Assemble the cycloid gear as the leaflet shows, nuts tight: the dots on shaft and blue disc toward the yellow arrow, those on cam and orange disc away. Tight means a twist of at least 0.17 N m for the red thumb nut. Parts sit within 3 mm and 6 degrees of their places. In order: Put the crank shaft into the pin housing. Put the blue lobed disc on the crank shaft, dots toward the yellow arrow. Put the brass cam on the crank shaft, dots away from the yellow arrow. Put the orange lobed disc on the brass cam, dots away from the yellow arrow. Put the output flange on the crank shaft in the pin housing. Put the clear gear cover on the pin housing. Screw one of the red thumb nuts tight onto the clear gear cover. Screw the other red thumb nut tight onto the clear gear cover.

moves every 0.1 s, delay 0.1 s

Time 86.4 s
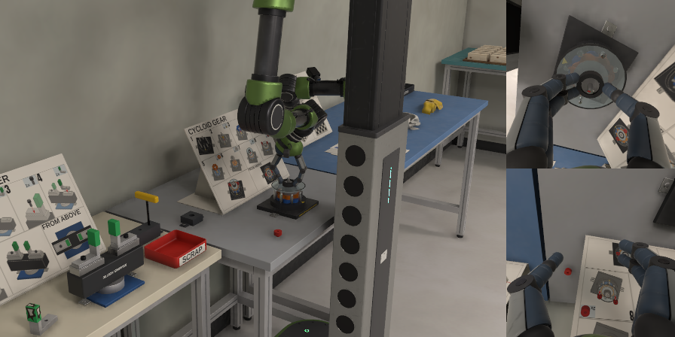C520 R537673804499600500468500405081t500450645i512549647m488548647e614603767 L531683739500600497403501526031t500525645i512476647m488478646e507607663

L500505499
L500503500
hold
Li500510497m500507498
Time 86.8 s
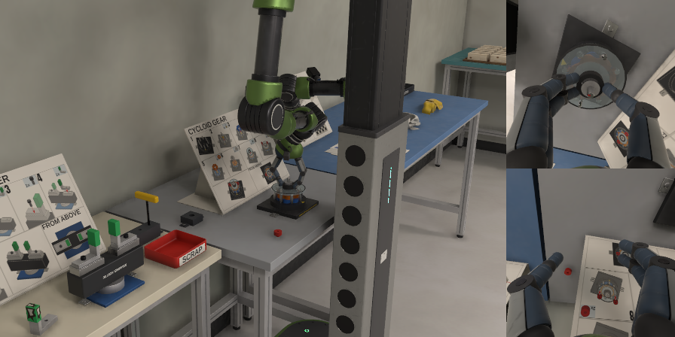C520 R537673804499600500468500405081t500450645i512549647m488548647e614603767 L531685739500600497403501526031t500525645i512476647m488478646e507607663

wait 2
Lt500495499i500505499m500504499
Lt500499500i500500501m500501500
Lt500502500i500498500m500498500
Lt500503500i500497500m500497500
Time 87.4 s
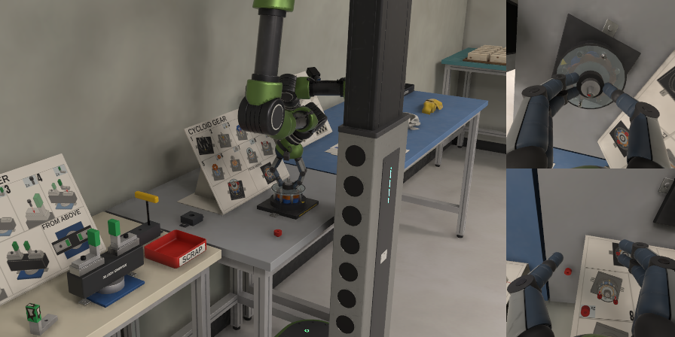C520 R537673804499600500468500405081t500450645i512549647m488548647e614603767 L531685739500600497403501526035t500527645i512474647m488476647e507607664

Lt500504500i500496500m500496500
Lt500504500i500496500m500496500
Lt500502500i500496500m500495500
Lt500501500
hold
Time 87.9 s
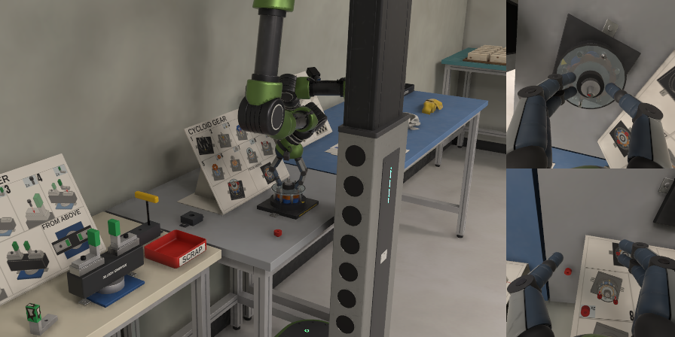C520 R537673804499600500468500405081t500450645i512549647m488548647e614603767 L531685739500600497403501526043t500531645i512470647m488472647e507607664

Lt500501500
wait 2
L500487499
L500473499t500496500i500505499m500504500
L500462498500498500500i500506499m500505500
L499461494500496500500t500496500
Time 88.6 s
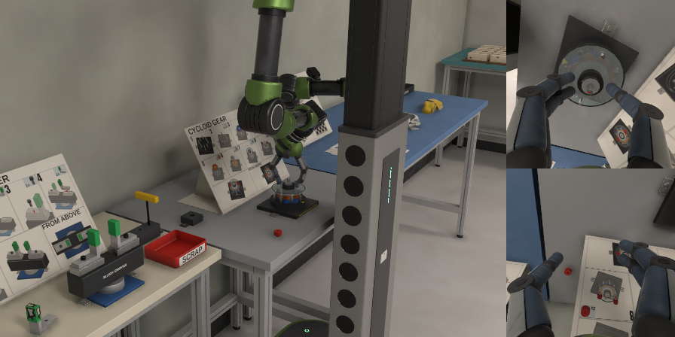C520 R537673804499600500468500405081t500450645i512549647m488548647e614603767 L531682739500600497403501526044t500531645i512470647m488470647e507606663

L497470480500490500500i500502500m500502500
L494481463501484500500t500495499i500504499m500504499
L490494445503475498500t500499500i500501500m500501500
L487505432505468495500t500495499i500504499m500505499
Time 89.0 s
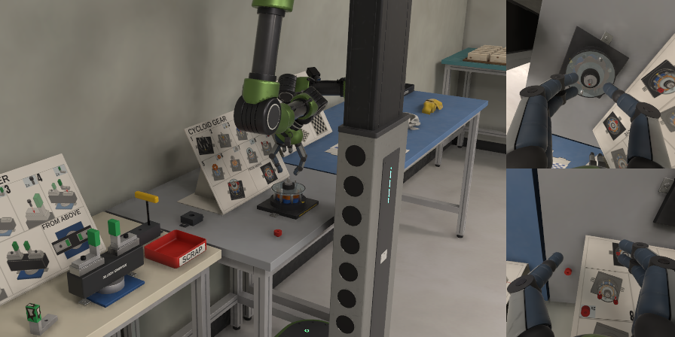C520 R537673804499600500468500405081t500450645i512549647m488548647e614603767 L530671734501600498401501517035t500527645i512475646m488475646e504605659

L486513425506461493500t500501501i500499501m500499501
L486517424505456493500
L486520426502452494500
L487523429498451497500
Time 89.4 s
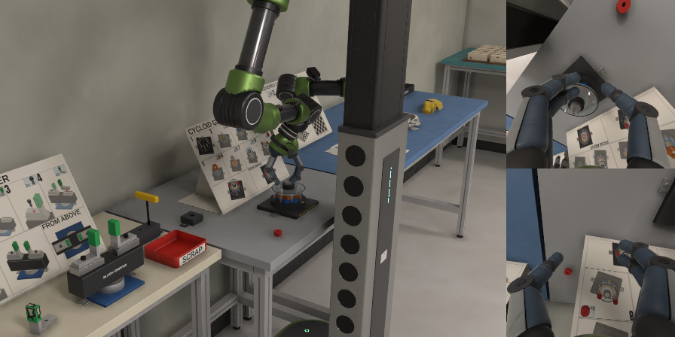C520 R537673804499600500468500405081t500450645i512549647m488548647e614603767 L526674712506600506403507479032t500525645i512476646m488476647e490597645

L488528434494455500500m500499500
L490532441492461504500
L493535457492472505500
L496536473493482504500
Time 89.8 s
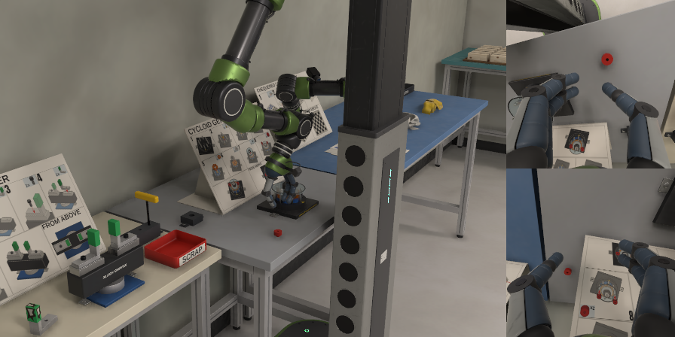C520 R537673804500600500468500405081t500450645i512549647m488548647e614603767 L521682691504600506425507434034t500526646i512475647m488475647e480590641

L500531488
L501524495
L502514499
hold
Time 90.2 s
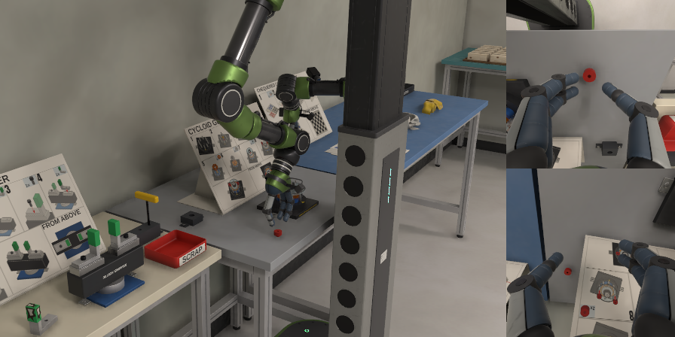C520 R537673804500600500468500405081t500450645i512549647m488548647e614603767 L520693684500600501437500423034t500526646i512475647m488475647e480592644

hold
hold
hold
L501505500
L501511500
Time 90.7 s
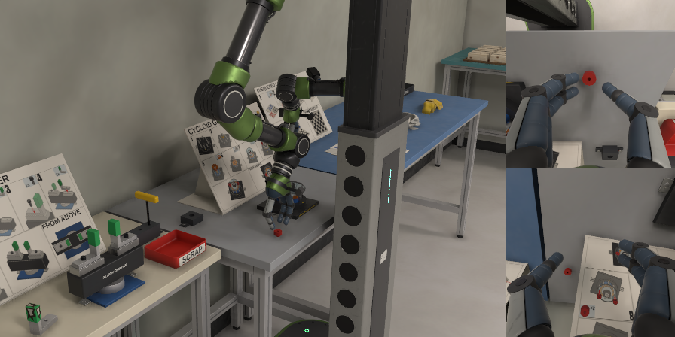C520 R537673804500600500468500405081t500450645i512549647m488548647e614603767 L520694684500600500437500423034t500526646i512475647m488475647e481593645

L501517500
L501520500
L501517501
L500512500
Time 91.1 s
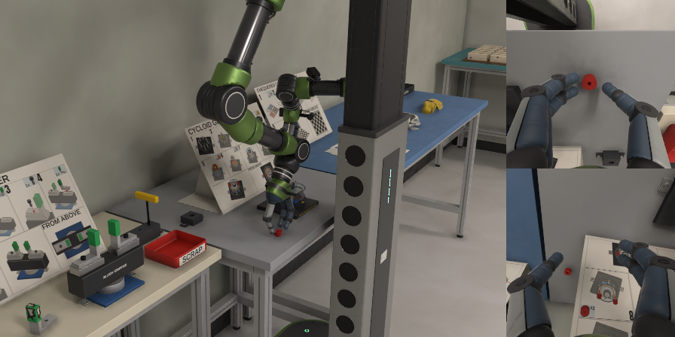C520 R537673804500600500468500405081t500450645i512549647m488548647e614603767 L520699684500600500437500423034t500526646i512475647m488475647e482594646

hold
hold
hold
Lt500496500i500505500m500505500
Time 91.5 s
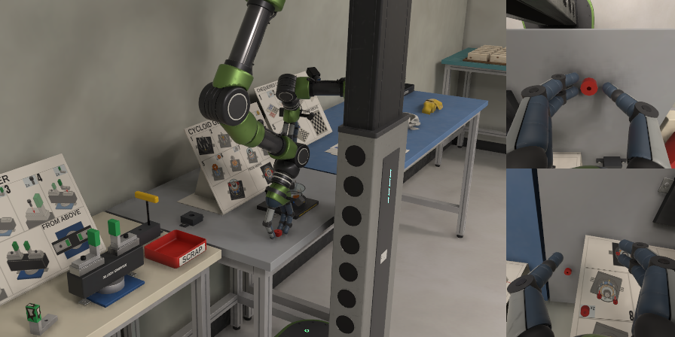C520 R537673804500600500468500405081t500450645i512549647m488548647e614603767 L520702684500600500437500423034t500526646i512475647m488475647e483595647

Lt500495500m500506500
Lt500495500i500506500
Lt500495500i500506500m500506500
Lt500495500i500506500m500506500
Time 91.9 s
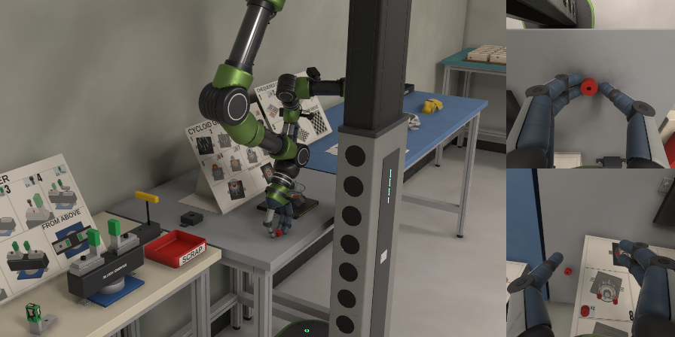C520 R537673804500600500468500405081t500450645i512549647m488548647e614603767 L520702684500600500437500423024t500521646i512480647m488480647e483595647

Lt500495500i500506500m500506500
Lt500499500i500506500m500501500
Lt500497499i500502499m500503499
Lt500493497i500505497m500506497
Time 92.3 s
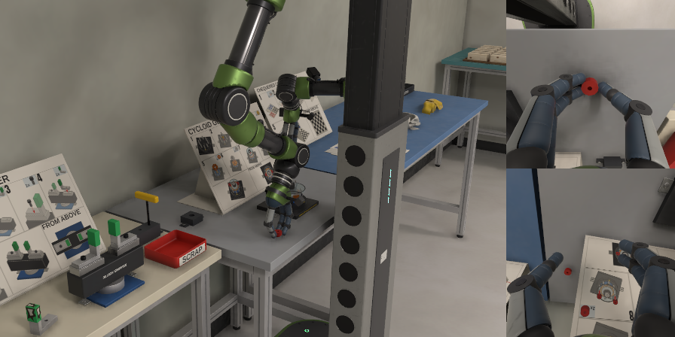C520 R537673804500600500468500405081t500450645i512549647m488548647e614603767 L520702684500600500437500423018t500519646i512485648m488483648e483595647

Lt500489496i500506497m500508497
Lt500492497i500505498m500506498
Lt500492497i500506498m500507498
hold
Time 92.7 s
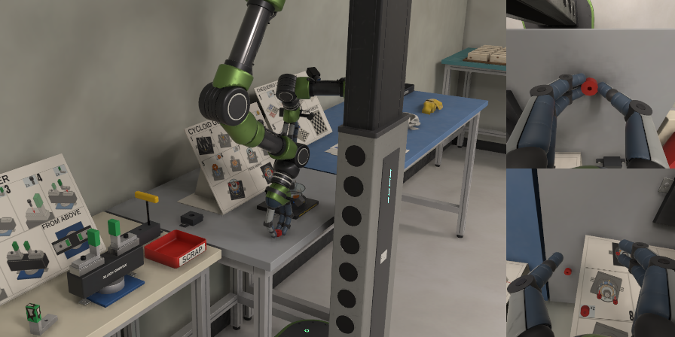C520 R537673804500600500468500405081t500450645i512549647m488548647e614603767 L520702684500600500437500423016t500517645i512485647m488484647e483595647

Lt500492497
hold
Li500507498m500508497
Lt500492497
L501493501500501500500t500491497
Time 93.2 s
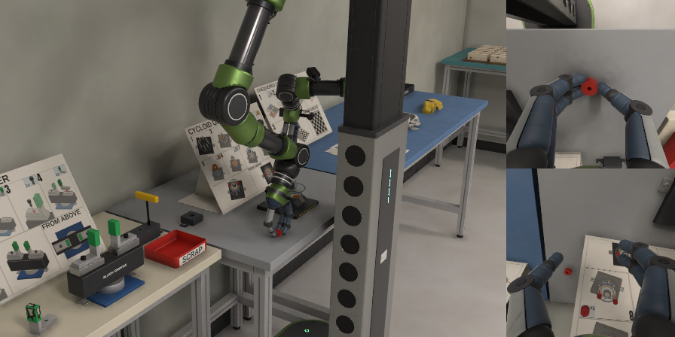C520 R537673804500600500468500405081t500450645i512549647m488548647e614603767 L520702684500600500437500423016t500517645i512485647m488484647e483595647

L501481503500503500500
L502467513500509500500i500508497
L503456528502519499500
L504451544504530498500t500490497m500509497
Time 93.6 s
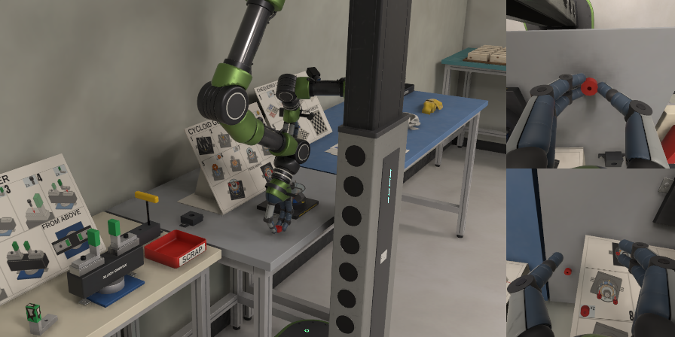C520 R537673804500600500468500405081t500450645i512549647m488548647e614603767 L520697685500600500434500425016t500517645i512485647m488484647e483594646

L505451555505539498500t500490496
L505454563503545500500
L506457568501547503500
L505461569499544505500
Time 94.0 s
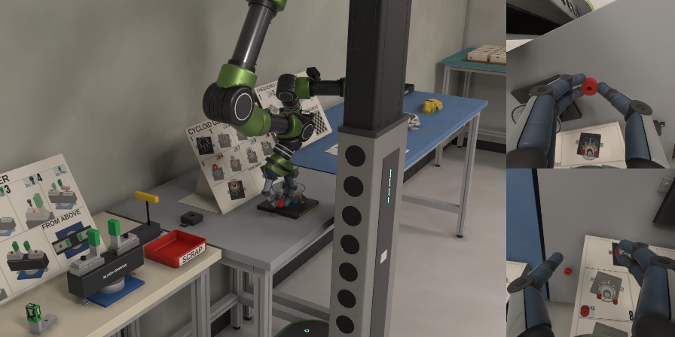C520 R537673804500600500468500405081t500450645i512549647m488548647e614603767 L522682700504600503411505454016t500517645i512485647m488484647e487594643

L505466567498538505500
L504477559498530504500
L504490548499522503500
L503506533500515502500
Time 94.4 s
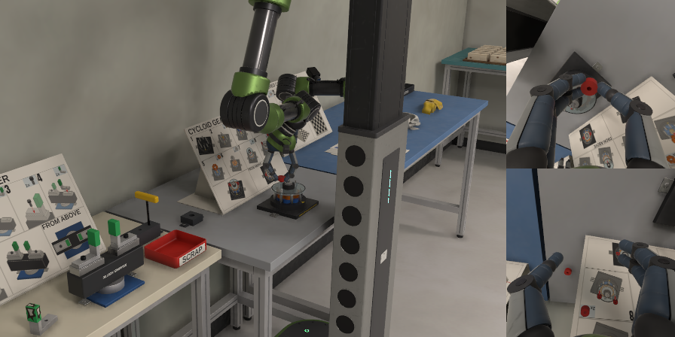C520 R537673804500600500468500405081t500450645i512549647m488548647e614603767 L524671721501600500400501497015t500517645i512485647m488484647e498600649

L502522518
L500529508501504500500
L500527502
L500520500
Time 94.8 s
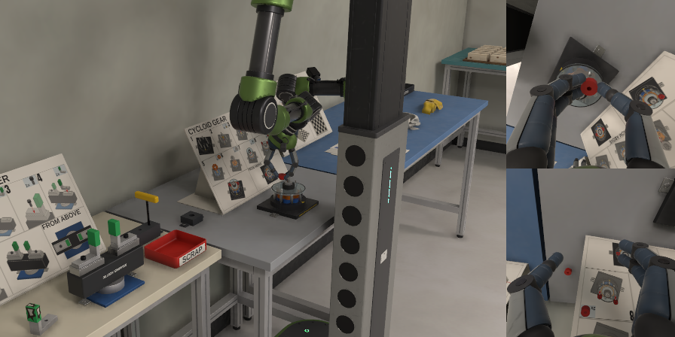C520 R537673804499600500468500405081t500450645i512549647m488548647e614603767 L525675729500600500401500510015t500517645i512485647m488484647e502603654

hold
L501506500
hold
hold
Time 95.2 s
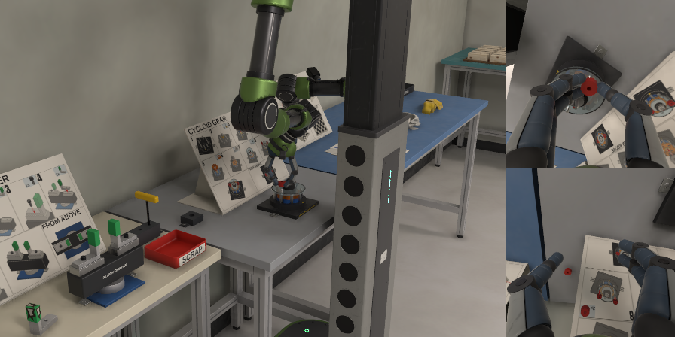C520 R537673804500600500468500405081t500450645i512549647m488548647e614603767 L525680730500600500401500510015t500517645i512485647m488484647e503603654

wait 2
L500500499
L500501499
L500503499
L500504500
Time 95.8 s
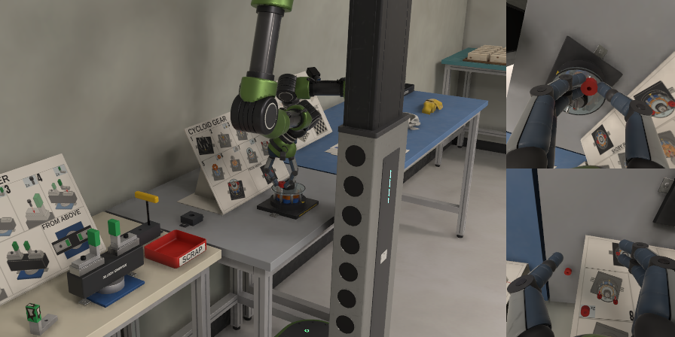C520 R537673804500600500468500405081t500450645i512549647m488548647e614603767 L525681729500600500401500510015t500517645i512485647m488484647e503603654

L500506500
L500506500
L500507500
L500506500500503500500
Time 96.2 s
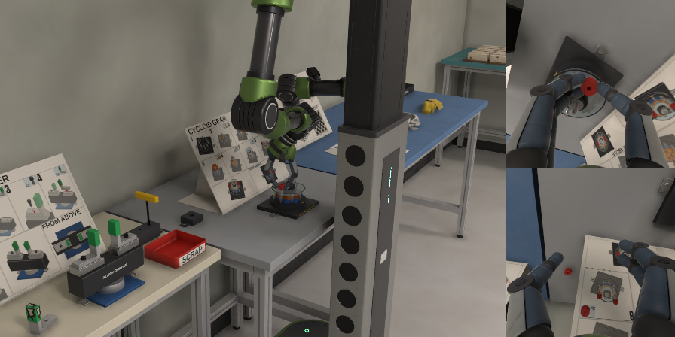C520 R537673804499600500468500405081t500450645i512549647m488548647e614603767 L525683729500600500401500510015t500517645i512485647m488484647e503604655

L501505500500516500500
L501502500500532500500t500491497i500509497m500510497
L501501500500544500500
L501500500500550500500
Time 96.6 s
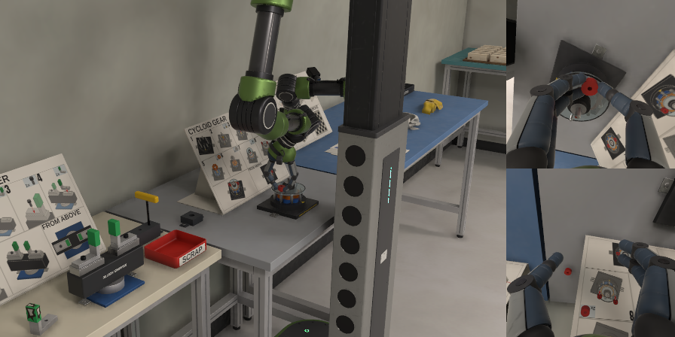C520 R537673804499600500468500405081t500450645i512549647m488548647e614603767 L525684729500600500405500530016t500518645i512485646m488485647e502603654

L501500500500552500500
L501499501500550500500
L500499501501536500500
L500500500501520500500
